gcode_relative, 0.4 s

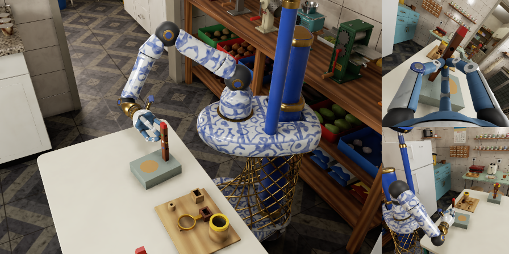R 392 264 131, -51 86 1, 86 51 0, 3, tips 0 -10 146, 8 5 146, -9 5 146. Base. Camera 355 1331 995, -6 -79 -62, -100 8 0

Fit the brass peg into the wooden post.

G91 G1 X-7.1 Y11.4 Z0.3 A0.0 B0.0 C0.0 S0.0
